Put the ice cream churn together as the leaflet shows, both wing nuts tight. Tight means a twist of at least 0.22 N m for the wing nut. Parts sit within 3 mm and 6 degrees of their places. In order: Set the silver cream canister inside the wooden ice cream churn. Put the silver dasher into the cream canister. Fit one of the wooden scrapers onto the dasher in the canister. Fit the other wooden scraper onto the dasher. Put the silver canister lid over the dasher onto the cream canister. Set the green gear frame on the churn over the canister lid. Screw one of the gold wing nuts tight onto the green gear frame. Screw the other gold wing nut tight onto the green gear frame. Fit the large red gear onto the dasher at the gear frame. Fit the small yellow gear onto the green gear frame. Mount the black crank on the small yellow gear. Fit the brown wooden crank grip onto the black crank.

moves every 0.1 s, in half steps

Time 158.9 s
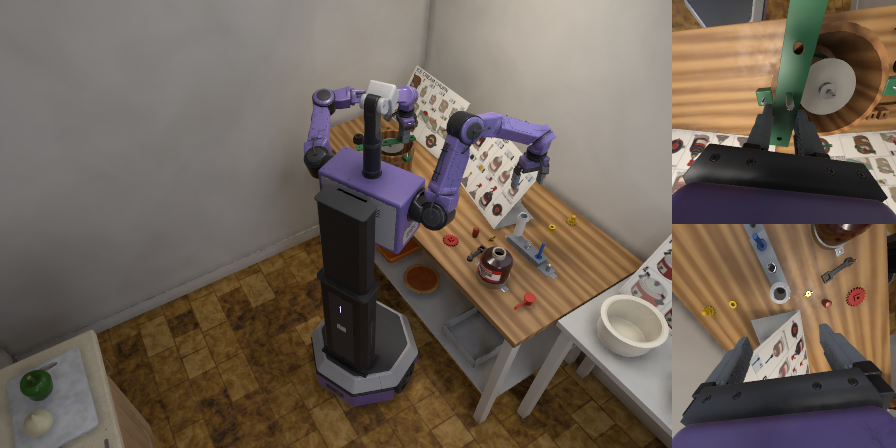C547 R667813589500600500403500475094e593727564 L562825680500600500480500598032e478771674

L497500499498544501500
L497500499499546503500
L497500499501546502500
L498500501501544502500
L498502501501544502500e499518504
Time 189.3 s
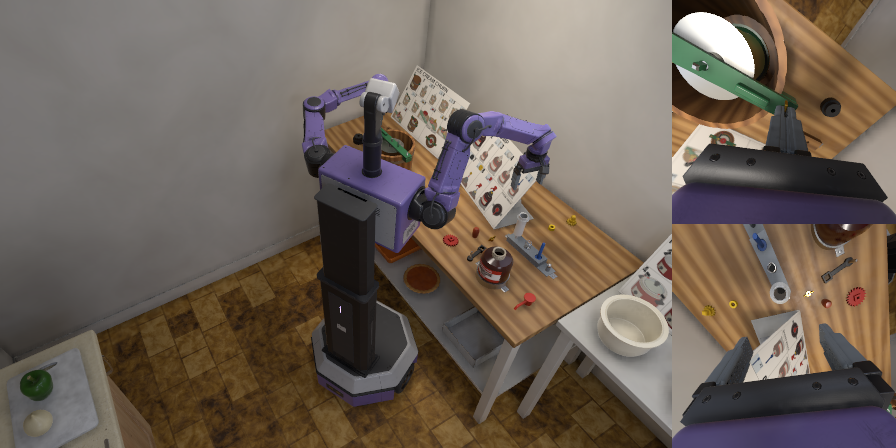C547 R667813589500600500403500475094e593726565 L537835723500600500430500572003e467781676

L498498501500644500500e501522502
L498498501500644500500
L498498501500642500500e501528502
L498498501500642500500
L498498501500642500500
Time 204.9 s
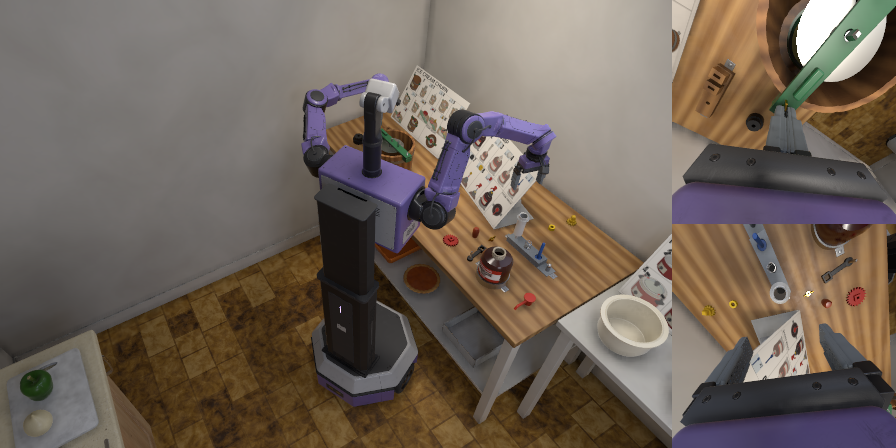C547 R667813589500600500403500475094e593726564 L537834723499600500441499420003e469772675

L500498500499628498500
L500498500499634498500e493526504
L500498500500634500500
L499498498500636500500
L497498499500636500500e495524504
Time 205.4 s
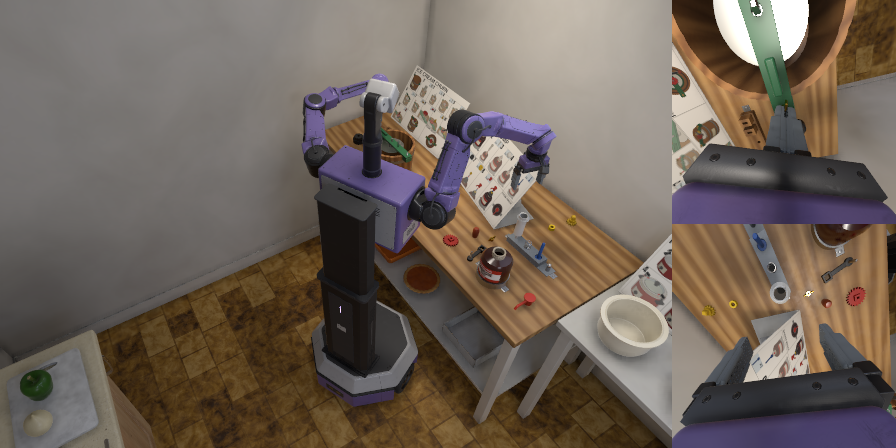C547 R667813589500600500403500475094e593726564 L537834723500600500400500501003e468776676

L497498499500636500500
L497498499500636500500
L497498499500636500500e499522503
L497498499500636500500
L497498499500636500500e499528503
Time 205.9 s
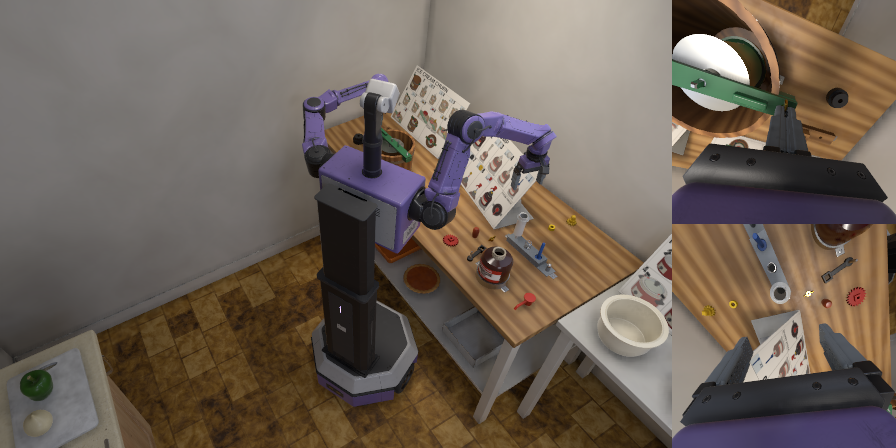C547 R667813589500600500403500475094e593726564 L537834723500600500446500584003e467781676

L497498499500636500500
L498498501500636500500
L496498501500636500500e501524502
L496498501500636500500
L496498501502636499500
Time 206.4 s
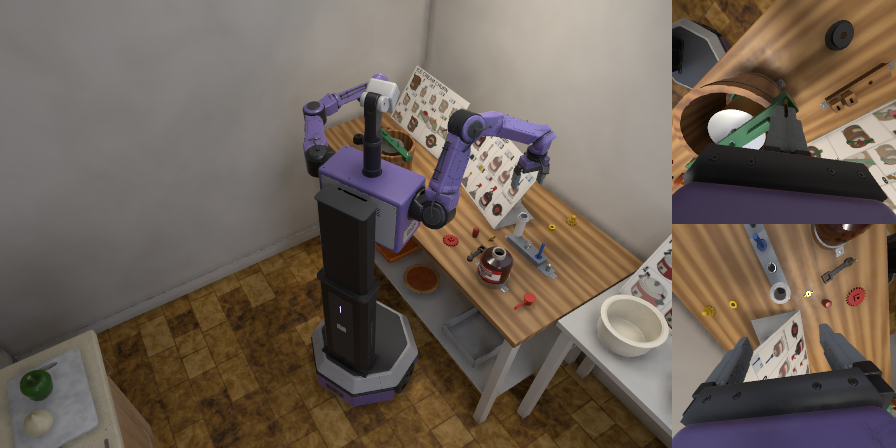C547 R667813589500600500403500475094e593725564 L537835723500600499541501591003e467786677

L496498501502636499500e498520501
L496498501502636499500
L496498501500614500500
L496498501500572500500
hold
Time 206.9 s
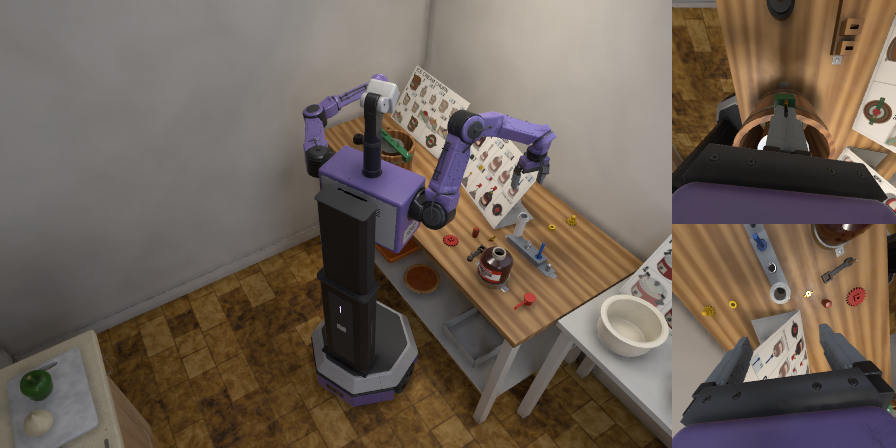C547 R667813589500600500403500475094e593726564 L537835723500600500596500529003e467789677

hold
hold
hold
L497498503500502500519
hold
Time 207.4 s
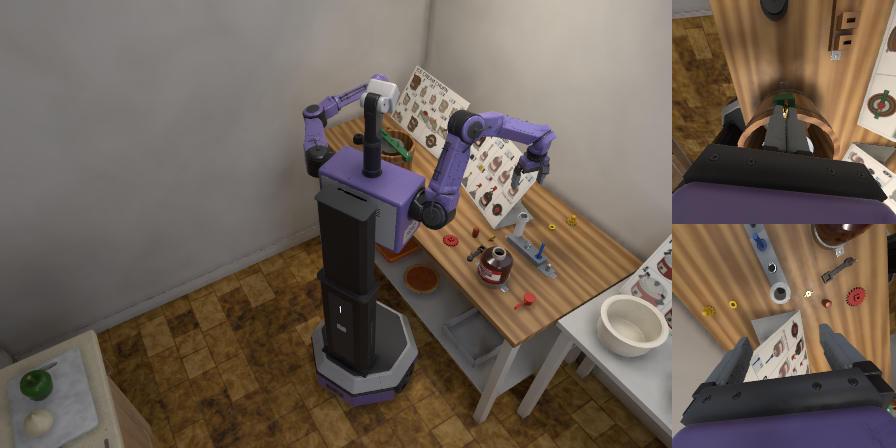C547 R667813589500600500403500475094e593726564 L537834723500600500597500525021e467789677

L500498500
Le502506499
L501480497
L502446499
L500412500
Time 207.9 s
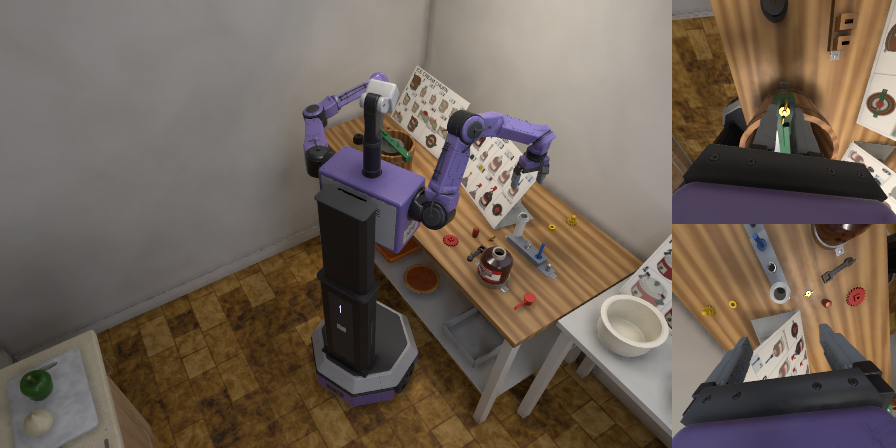C547 R667813589500600500403500475094e593726564 L537831723500600500597500525022e468789677

L500394500e516454499
L497392491e509452497
L490396476e496454495
L477418451
L462448424
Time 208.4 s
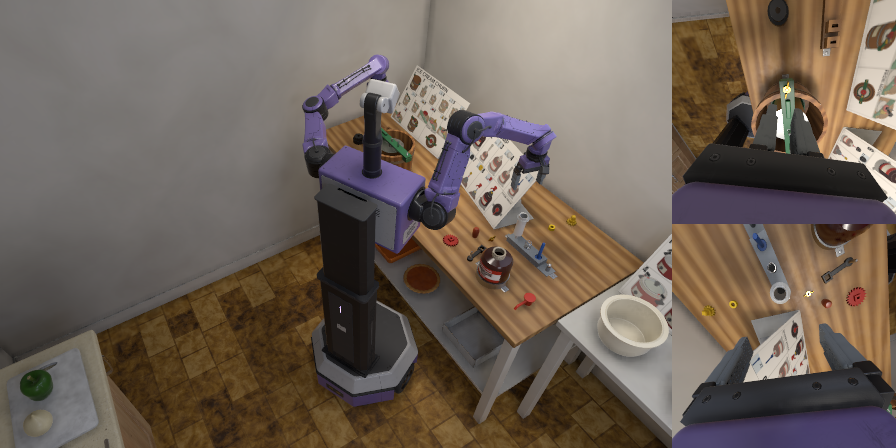C547 R667813589500600500403500475094e593726564 L535810720500600500597500525022e467779676

L452476400
L446492387
L444500384e410498477
L446502381e416504475
L454502401
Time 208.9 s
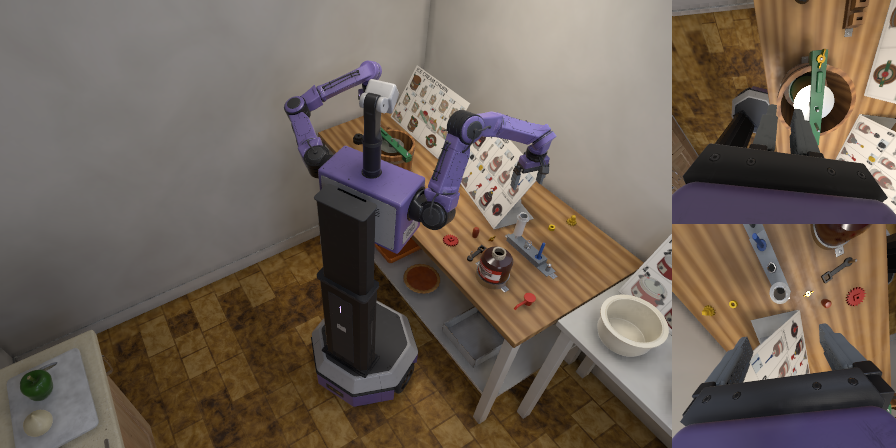C547 R667812589500600500403500475094e593726564 L525807698501600501597499525022e449777672

L471502438
hold
hold
hold
hold
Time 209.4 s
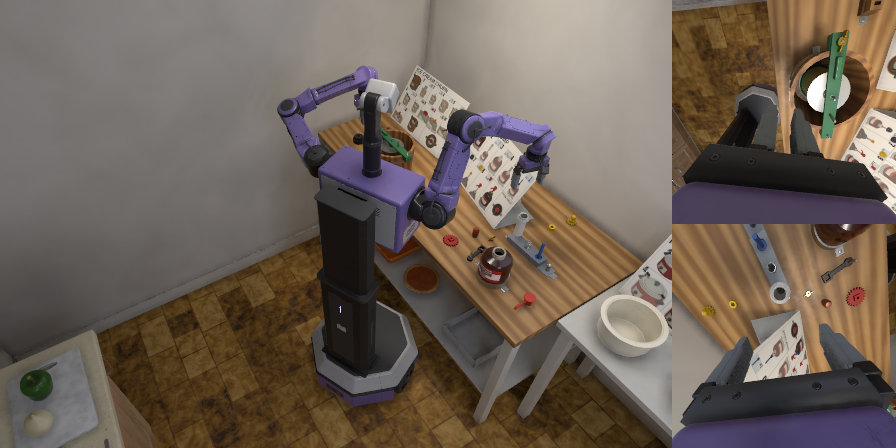C547 R667813589500600500403500475094e593726564 L522807690500600500597500525022e444777670

hold
hold
L499500498
hold
hold
B500500499
